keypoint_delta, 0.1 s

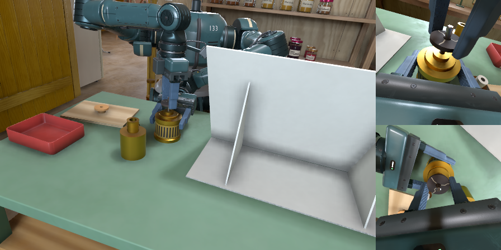R -29 253 641, -1 100 0, 41 0 -91, 44. L -30 312 633, -24 24 -94, -97 0 25, 74. Base. Camera 364, 4 45 89, 100 -9 0

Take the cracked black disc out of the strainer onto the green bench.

R499475499503500497499500505 L500500500511500497489500503 B500500500
